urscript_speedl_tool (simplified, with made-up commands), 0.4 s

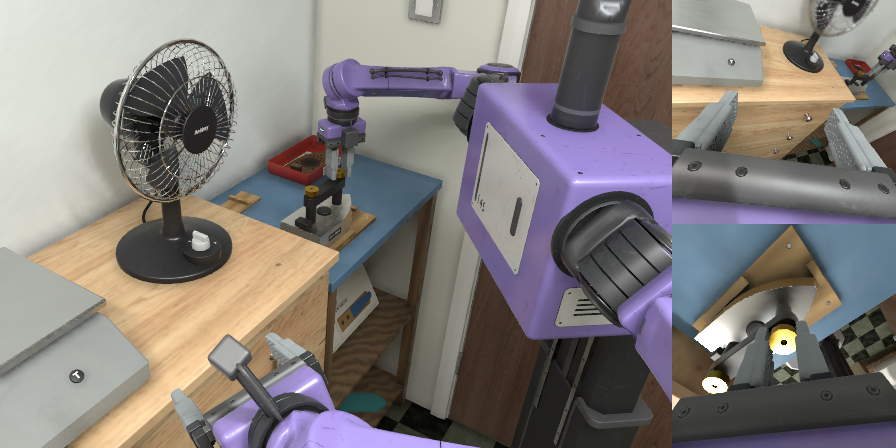R 41 637 1267, 0 100 0, 87 0 50, 27. L -77 455 450, -46 36 81, 80 -22 56, 94. Base. Camera 775, 3 52 85, 100 -5 0

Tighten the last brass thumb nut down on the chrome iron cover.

right: speedl(in_tool([0.000, -0.001, 0.001, 0.00, 0.00, 2.10]), a=5)
right: rq_move(255)
left: speedl(in_tool([0.000, 0.000, 0.000, 0.00, 0.00, 0.00]), a=5)
left: rq_move(0)
set_base([0.000, 0.000, 0.000])
